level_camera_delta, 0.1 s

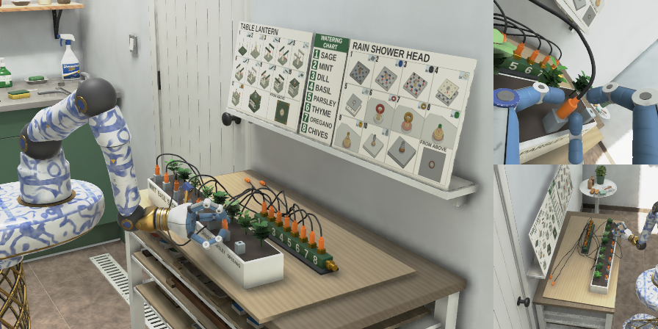R -51 639 1485, 98 -1 -18, -18 -18 -97, 31, tips 0 -24 133, 21 11 133, -20 12 133. Base. Camera 1623, 0 31 95, 100 0 0

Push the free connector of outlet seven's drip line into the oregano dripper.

R494494502500500500499t500500499i500501500m500500500 B500500500
